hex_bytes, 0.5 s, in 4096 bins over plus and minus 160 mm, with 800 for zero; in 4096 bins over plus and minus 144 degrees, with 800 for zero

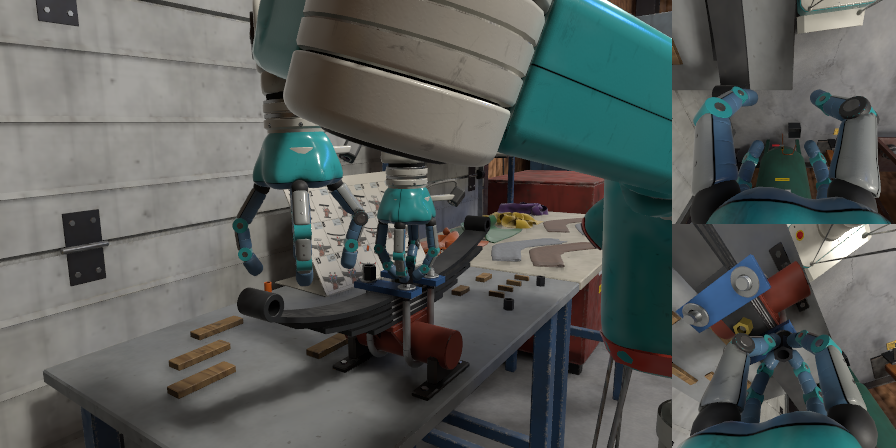R 100 204 738, 0 100 -1, -39 -1 -92, 15, tips 0 -14 123, 14 0 123, 0 14 123, -15 0 123. L -37 123 497, 1 100 0, 99 -1 11, 77, tips 0 45 123, 45 0 123, 0 -45 123, -45 0 123. Base. Camera 381, 0 17 98, 100 3 0

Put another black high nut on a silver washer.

7FD7F37F58008055D9C408007628218A980D8228008B881676680D81B80080080080080080064A800800800800800800800800800800800800800800800
